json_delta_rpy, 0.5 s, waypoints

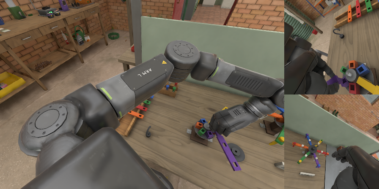R 416 -287 510, 0 0 -100, 100 0 0, 96, tips 15 -12 123, 21 106 124, 4 106 125, -13 107 122, -28 104 102. L 401 -11 145, -8 -9 -99, 78 -63 0, 4, tips 15 -33 124, 16 -58 125, 7 -45 62, -10 -42 56, -22 -41 51. Base. Head 45 48. Camera 59 52 588, 45 47 -75, 71 -71 -2

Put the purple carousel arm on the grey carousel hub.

{"right": {"position": {"x": -0.1, "y": 0.2, "z": 0.0}}, "left": {"position": {"x": -0.3, "y": -0.6, "z": -9.7}, "rotation": {"roll": -0.1, "pitch": 0.0, "yaw": -0.4}, "grip": 0.00, "thumb": {"thumb_x": 1.7, "thumb_y": -19.9, "thumb_z": -6.9}, "index": {"index_x": 3.1, "index_y": 18.1, "index_z": -7.8}, "middle": {"middle_x": -0.1, "middle_y": 0.5, "middle_z": 0.2}, "ring": {"ring_x": -0.2, "ring_y": -0.2, "ring_z": -0.1}, "little": {"little_x": 0.4, "little_y": 0.0, "little_z": -0.2}}, "head": {"pan": -0.1, "tilt": 0.0}}
